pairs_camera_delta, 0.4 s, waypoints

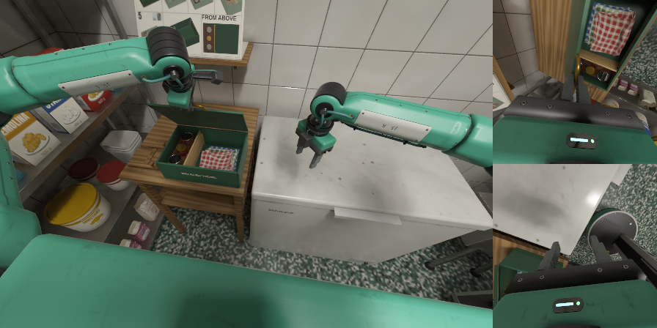R 198 -22 606, 0 62 78, 45 70 -56, 60. L -174 -182 568, -11 17 98, -14 97 -18, 7. Base. Head 9 52. Camera 654, 0 -62 -79

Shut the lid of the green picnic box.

R: position x=+0 y=+0 z=+0 | L: position x=-8 y=+57 z=+2 rotation rx=+0.6 ry=+0.0 rz=+0.4 grip=-2 | base forward=+0 left=+0 turn_left=+0.0
